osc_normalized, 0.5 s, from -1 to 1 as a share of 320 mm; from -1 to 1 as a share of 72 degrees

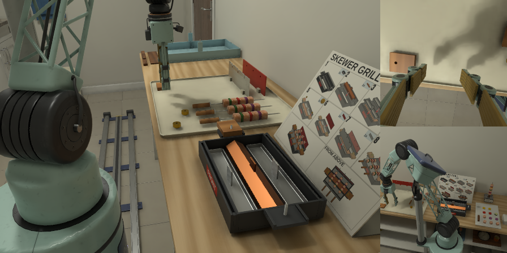R 340 637 77, 0 0 -100, -3 -100 0, 86. Base. Camera 207 -580 482, 17 88 -45, 98 -20 -3

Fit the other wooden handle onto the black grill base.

[-0.001, 0.002, 0.000, 0.000, 0.000, 0.000, 0.02, 0.005, 0.244, 0.000]
